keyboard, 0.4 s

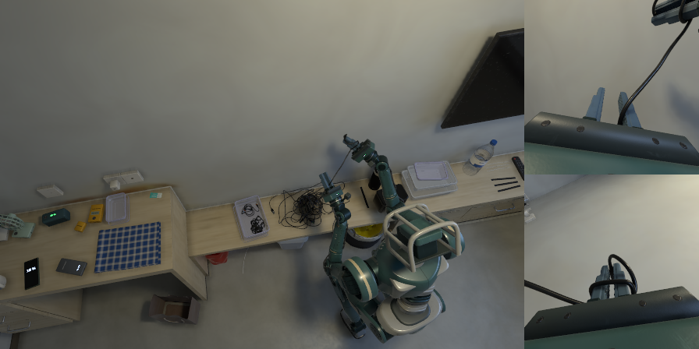R 303 1348 952, -81 -48 34, 54 -83 12, 9. L 196 1463 834, -39 -40 83, 60 57 56, 26. Base. Camera 1998, -6 86 50, 100 7 0

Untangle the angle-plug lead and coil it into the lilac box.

R> a3 f26 w19 k1 e4 l7 x9 L> a1 r1 s2 k1 q2 j2 x1
